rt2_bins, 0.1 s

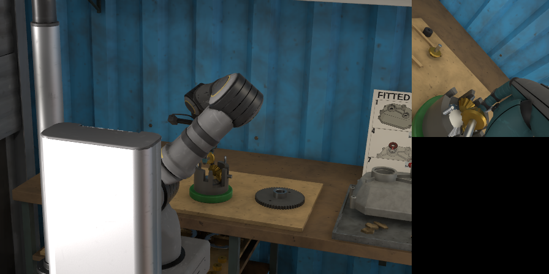R 465 5 138, 1 0 -100, 100 0 1, 25, tips 13 13 104, 13 64 105, 6 38 53. Base. Camera -1179 -529 760, 90 30 -31, 32 -95 2

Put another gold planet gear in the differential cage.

0 128 129 120 129 125 125 224 128 128 128 128 128 128 128 128 128 128 128 128
